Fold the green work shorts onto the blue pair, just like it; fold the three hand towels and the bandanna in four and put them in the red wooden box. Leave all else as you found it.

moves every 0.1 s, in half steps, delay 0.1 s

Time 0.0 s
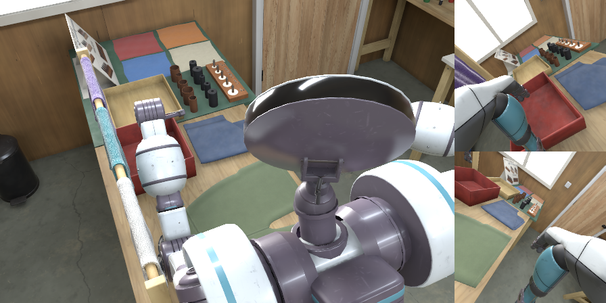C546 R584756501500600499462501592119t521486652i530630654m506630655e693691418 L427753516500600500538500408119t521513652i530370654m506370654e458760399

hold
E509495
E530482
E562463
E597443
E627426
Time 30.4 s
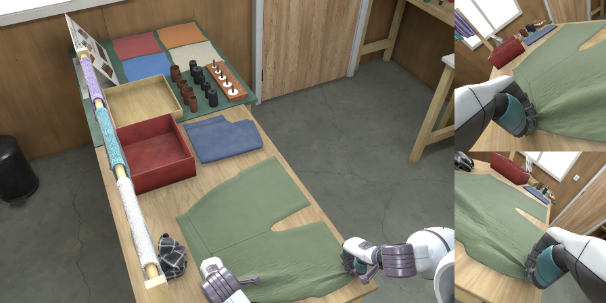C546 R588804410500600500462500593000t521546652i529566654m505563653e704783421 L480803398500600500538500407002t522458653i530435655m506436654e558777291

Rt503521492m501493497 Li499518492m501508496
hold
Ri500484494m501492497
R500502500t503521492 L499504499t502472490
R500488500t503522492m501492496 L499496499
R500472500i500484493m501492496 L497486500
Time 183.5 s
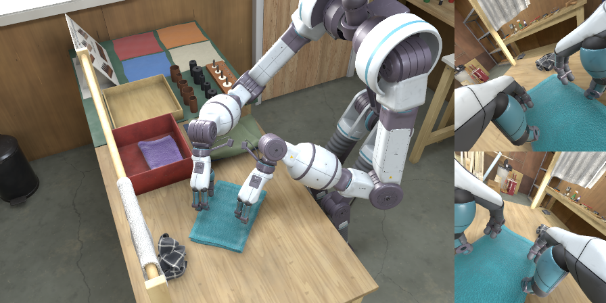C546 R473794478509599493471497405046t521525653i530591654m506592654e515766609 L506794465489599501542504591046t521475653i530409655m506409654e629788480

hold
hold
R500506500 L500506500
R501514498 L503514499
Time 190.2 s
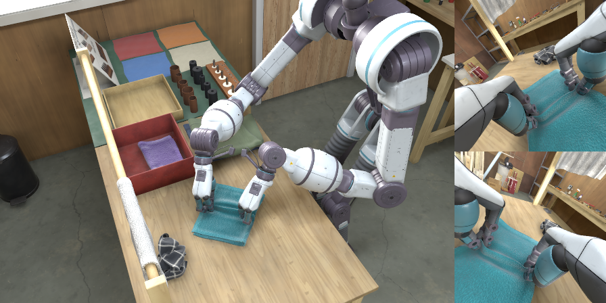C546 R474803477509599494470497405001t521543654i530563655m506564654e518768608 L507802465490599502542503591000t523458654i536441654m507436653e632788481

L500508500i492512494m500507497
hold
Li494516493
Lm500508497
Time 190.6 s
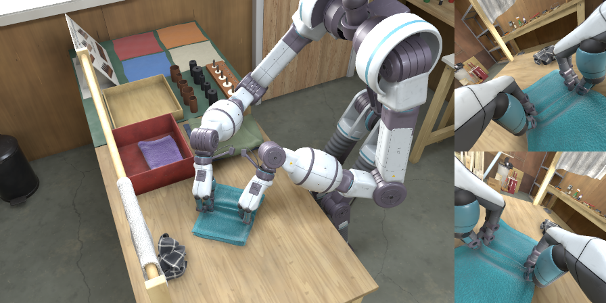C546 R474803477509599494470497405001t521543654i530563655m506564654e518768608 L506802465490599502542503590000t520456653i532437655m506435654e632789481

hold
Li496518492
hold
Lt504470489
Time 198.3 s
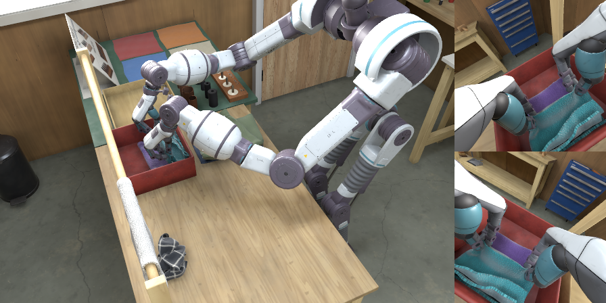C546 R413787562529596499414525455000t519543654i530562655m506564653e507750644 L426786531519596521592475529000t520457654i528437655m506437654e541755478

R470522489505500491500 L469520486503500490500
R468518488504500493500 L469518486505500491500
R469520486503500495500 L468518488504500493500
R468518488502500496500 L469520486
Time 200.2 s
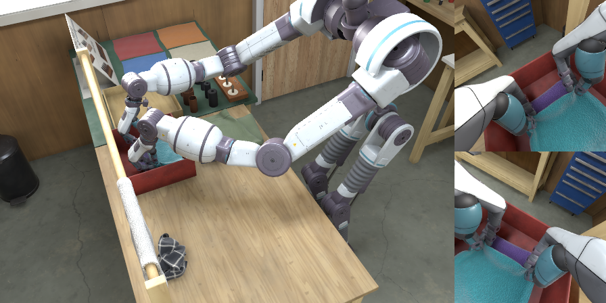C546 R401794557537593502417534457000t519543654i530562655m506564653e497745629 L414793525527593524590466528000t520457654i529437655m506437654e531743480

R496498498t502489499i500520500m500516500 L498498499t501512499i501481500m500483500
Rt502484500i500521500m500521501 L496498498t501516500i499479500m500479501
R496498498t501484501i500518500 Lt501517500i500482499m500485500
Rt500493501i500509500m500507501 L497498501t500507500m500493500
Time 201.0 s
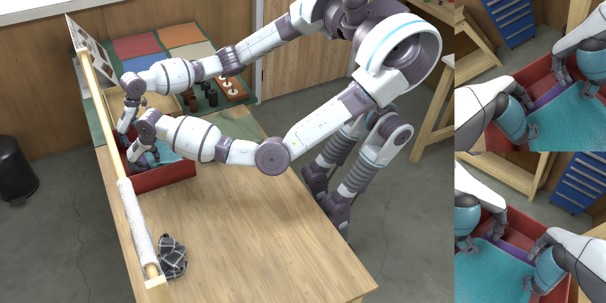C546 R400793557537593502417534457038t521529653i529587654m505587655e497745628 L413793525527593524590466528039t522472653i530412654m506413654e530742480

R496498498 L497498496e490486484
Le495492493
R498500499 L499500497501498498500
R498498499 L496496498
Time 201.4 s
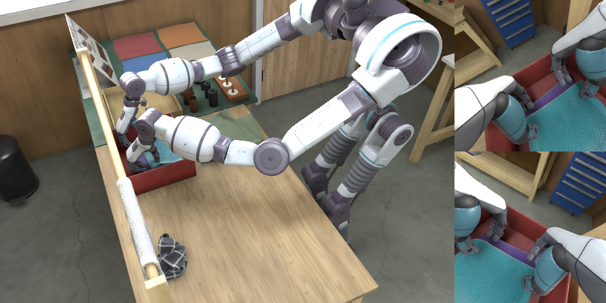C546 R399793557537593502417534457038t521529653i529587654m505587655e496744628 L412793525528593524590466528038t522472653i530413654m506413654e529740478

R498498499 L496496500500500500500
R498500499
L500500500
hold
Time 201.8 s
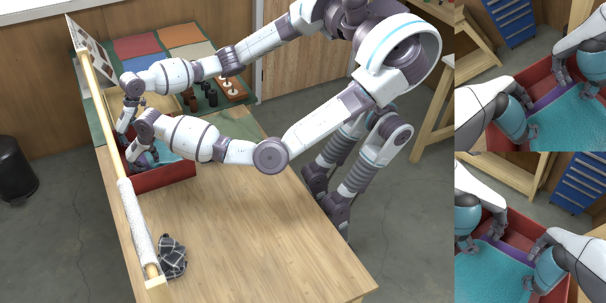C546 R399793556537593502417534457038t521529653i529587654m505587655e496744627 L412792525528593525590466528038t522472653i530413654m506413654e528739478

hold
R496474498498498504500t500496500i500504500m500503500 L496476498497500505500t500504500i500495500m500495500
R495446497497498510500t500493500i500507500m500507500 L495450497495500511500t500507500i500492500m500492500
R497412501493500519500t500492500i500508500m500508500 L497414501493500519500t500508500i500492500m500492500
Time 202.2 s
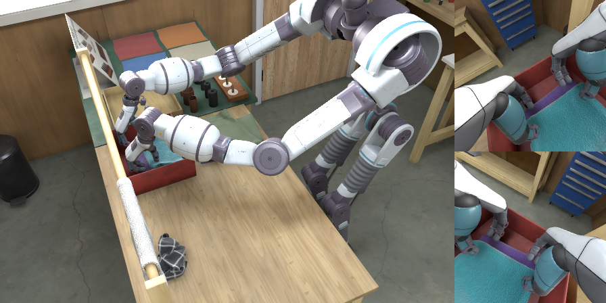C546 R398788556534594501416531456045t521526653i529591654m505591655e496744628 L411788524524594523591469529046t522475653i530408654m506408654e529739476

R506398505490500524500t500494500 L505398507492500525500e508496462
R515388510487500529500 L513388509489500530500
R522386509487500529500 L521388506487500529500
R530392502490500529500 L531392496489500526500
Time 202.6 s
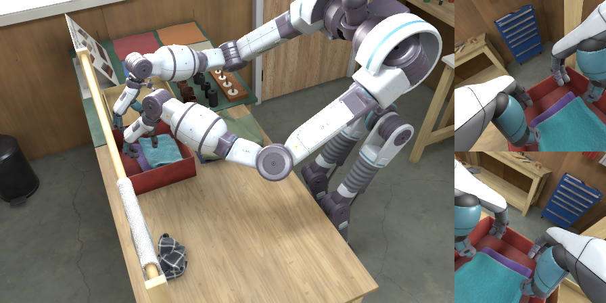C546 R399767557515599494412511454056t521520653i529596654m505596655e500744639 L412766525506599516595490530056t521480653i530404654m506404654e531739468

R535396493492500525500 L538396483488500523500
R540404478493500523500 L546406463488500523500e522494439
R544412466493502523500 L552416450489500521500e529494430
R547424457493502523500 L556426434490498520500e537496424
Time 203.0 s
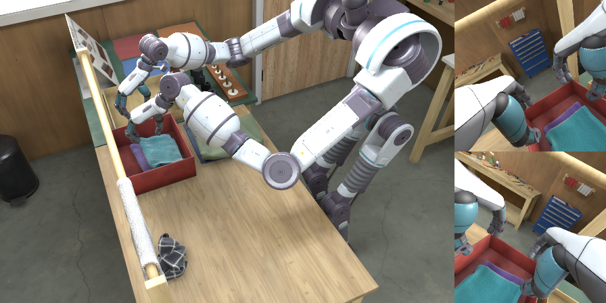C546 R405749554500599489411494454056t521520653i529596654m505596655e502744645 L419748520490599508595507531056t522480653i530404654m506404654e534739461

R550436451493502521500 L558436426491498518500e544500424
R551444445494500520500 L559446420491498518500e552500421
R549452440494500520500 L557452415489500517500
R548456437493500519500 L557458410489500517500
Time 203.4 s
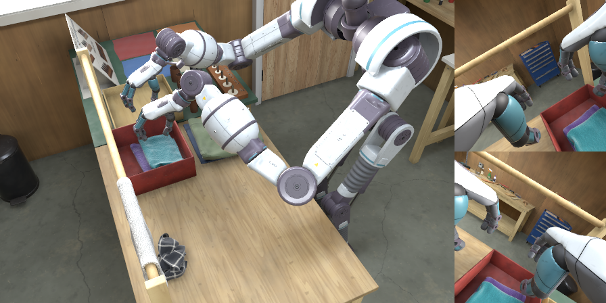C546 R416734543482597483413477456056t521520653i529596654m505596655e505748643 L432734504475597500592524530056t522480653i530404654m506404654e547738441

R549462435494502517500 L559464407492498516500
R549466431495502518500 L559468407492498516500e577496420
R549468426495500518500 L557468406492498516500e580490419
R549468426495500518500 L556472405490500515500e585486422
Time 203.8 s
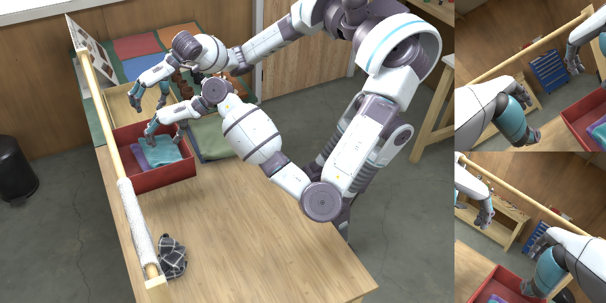C546 R426727529470593479417464458056t521520653i529596654m505596655e505752635 L444727485463593493588537529056t522480653i530404654m506404654e562738425

R548470424496500516500 L556472405493500514500e591486428
R547468421496502512500 L556472405494498512500e592480430
R549470417498502508500 L556472405495498511500e593476433
R548468415 L554474404495498509500e596470437
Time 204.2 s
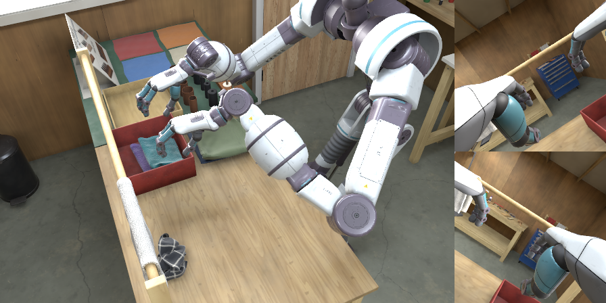C546 R435720513462590477420456460056t521520653i529596654m505596655e504755622 L455721466455588488584547528056t522480653i530404654m506404654e581734411

R546468411500500504500 L552470403497498510500e599464438
R545466408 L550472402498498508500
R546470407498502504500 L550472402496498507500
R544464406498502504500 L548470401495498509500
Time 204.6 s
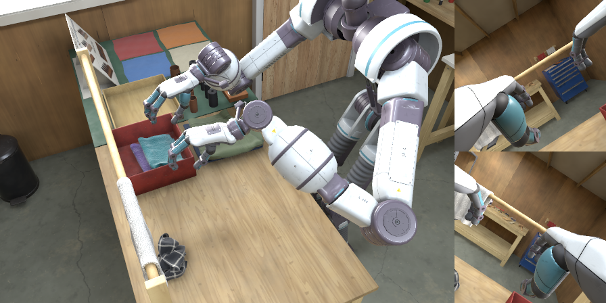C546 R444715497460589477421454460056t521520653i529596654m505596655e501754609 L464716448450586486581552528056t522480653i530404654m506404654e597729402

R541466402500502504500e482474408 L547470400496500512500e611440456
R538464400500500504500e457442431 L542470400496500512500e609434459
R535462397499500506500e440418447 L538468400496498512500e602428467
R530462398e454426436 L532470402495498509500
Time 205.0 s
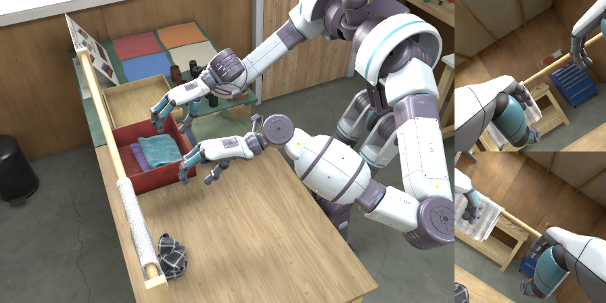C546 R453706475456587477422450461056t521520653i529596654m505596655e493744588 L474708426443581482576559526056t522480653i530404654m506404654e624714391

R523462397498502504500e479446413 L526468401495498509500
R518462395498502504500e497460402 L521468398496498512500
R513462392497500505500e501460402 L516468398496498512500
R503460394497500505500e503456407 L506466400496498512500
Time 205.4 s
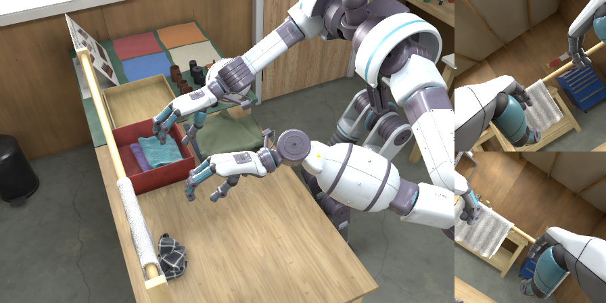C546 R457699454453585477423448463056t521520653i529596654m505596655e491733569 L479701406438576479572565525056t522480653i530404654m506404654e639700388

R493460395497500505500e501446415 L497464402496498512500
R481458398e480414434 L484464404494498512500
R471458399498500504500e462382451 L474464406494498512500
R456458406500500500500e456360464 L463468409494500512500
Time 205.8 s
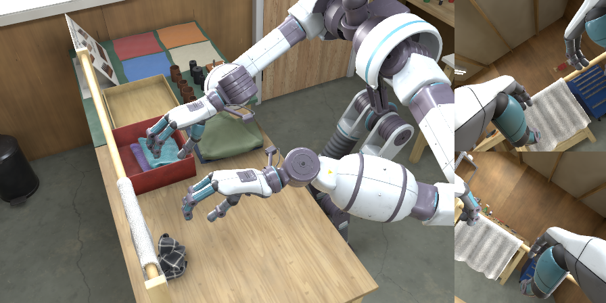C546 R454690432451584477424446463056t521520653i529596654m505596655e488717554 L476693386433570476566572523056t522480653i530404654m506404654e642695387

R447458410500498496500e466354465 L454466415494500512500
R438460423502498492500e477364470 L446468425495500511500
R438464437e486382475 L446472439495500509500
R447474455498498495500e491408482 L451480455496500507500
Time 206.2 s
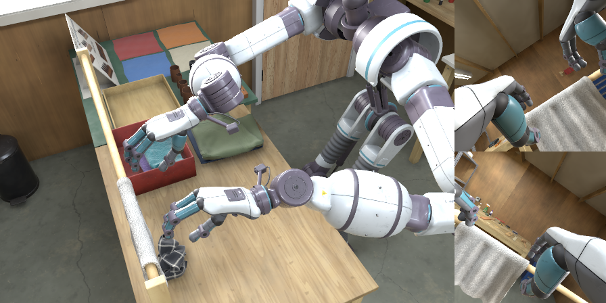C546 R443683416454586479423449462056t521520653i529596654m505596655e483689547 L467687370428564474561577520056t521480653i530404654m506404654e633699387

R459480470498496495500e496430491 L463484472496500507500
R478488486e496462498 L480490485
R492494498498498499500
L500502500
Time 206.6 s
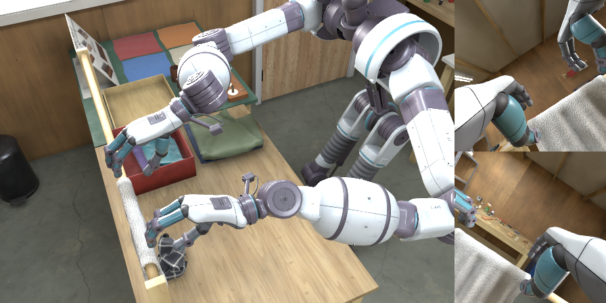C546 R438680412456587479422451462056t521520653i529596654m505596655e483680545 L462685366426562473559579519056t522480653i530404654m506404654e628701387

hold
hold
R494508499e498494504 L495506497
R491514495e497488505 L487510495
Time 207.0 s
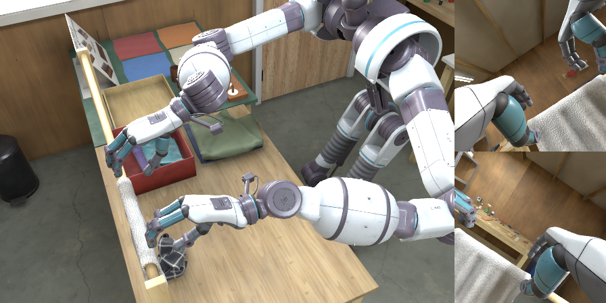C546 R438681412456587478422451462056t521520653i529596654m505596655e483680545 L462685366426562473559579519056t522480653i530404654m506404654e628702388

R486522493e496480507 L479516494
R484530492e495476506 L474520493
R481530493e495474506 L473520491
R483530494e497474505 L473522491500502500500
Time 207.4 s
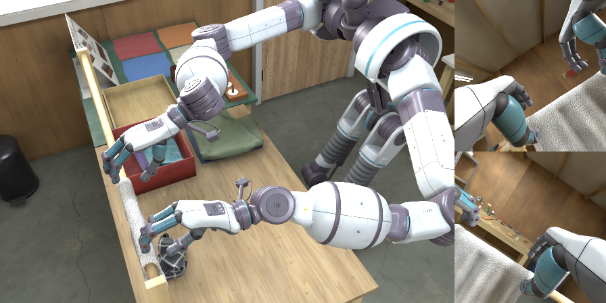C546 R435685410455587478422450462056t521520653i529596654m505596655e482676546 L457688364426562473559579519056t522480653i530404654m506404654e624704388

R486526493e499478502 L475520492
R488524492e500486500 L477516493
R489522495e500490500 L482516495
R491514495499500502500e499488502 L487508495
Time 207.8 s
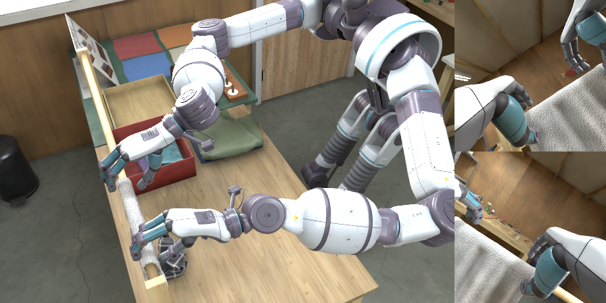C546 R432691409456587478422451462056t521520653i529596654m505596655e482672547 L452692363426562474559579519056t522480653i530404654m506404654e619707389

Re499490502 L495502497
L498504499
hold
hold
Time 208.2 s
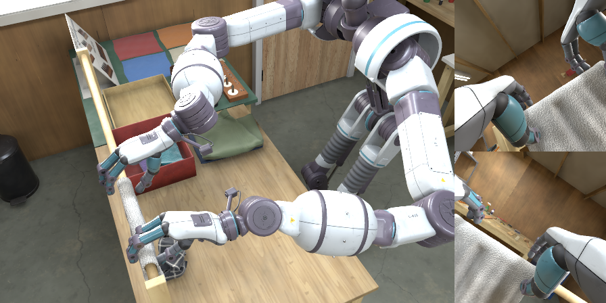C546 R431692409455586478422450462056t521520653i529596654m505596655e482670547 L451693362426562474559579519056t522480653i530404654m506404654e618708389

hold
hold
Rt500502500i500499500m500498500 Lt500497500i500501500m500501500
Rt500506500i500495500m500494500 Lt500494500i500504500m500505500
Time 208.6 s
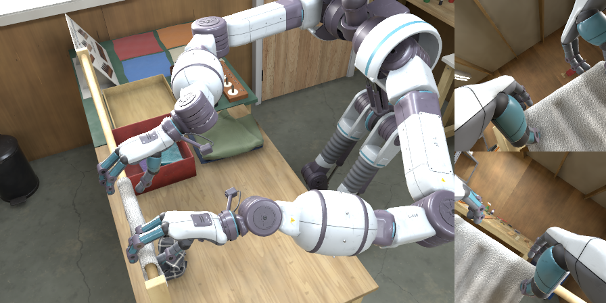C546 R431692409455586478422450462056t521520653i529596654m505596655e482671547 L451693362426562474559579519056t522480653i530404654m506404654e618708389

Lt500494500
Rt500504500i500495500m500494500 Lt500496500i500504500m500505500
Rt500503500i500496500m500494500 Lt500497500i500504500m500505500
Rt500503500i500496500m500494500 Lt500497500i500504500m500504500
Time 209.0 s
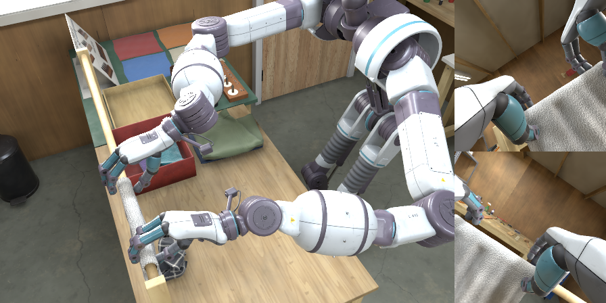C546 R431692409455586478422450462042t521526653i529589654m505588655e482671547 L451693362426562474559579519043t522474653i530409654m506410654e618708389

Rt500503500i500496500m500494500 Lt500497500i500504500m500504500
Rt500504500i500496500m500494500 Lt500496500i500504500m500504500
Rt500504500i500496500m500494500 Li500504500m500504500
Rt500504500i500496500m500494500 Lt499496500i500503500m500504500
